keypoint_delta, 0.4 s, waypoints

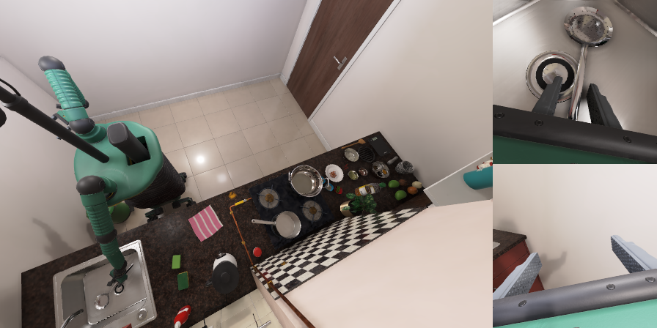R -1163 1133 635, -59 23 -77, -81 -11 58, 110. L -764 1612 -327, -35 77 -54, -83 1 55, 40. Base. Camera 2321, 11 92 38, 99 -12 0

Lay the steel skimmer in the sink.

R501499499501501500501500500 L530369549497499501496500500 B500500500
